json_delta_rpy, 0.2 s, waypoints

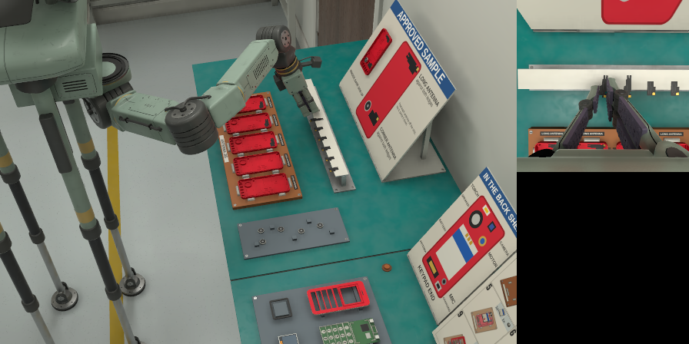R 744 -7 61, 36 0 -93, 0 -100 0, 12. Base. Camera 423 -1399 1203, 9 71 -70, 98 -17 -5

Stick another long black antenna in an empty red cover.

{"arm": {"position": {"x": -1.5, "y": -3.3, "z": 11.0}, "rotation": {"roll": -0.1, "pitch": 0.5, "yaw": 2.5}, "grip": 0.06}}
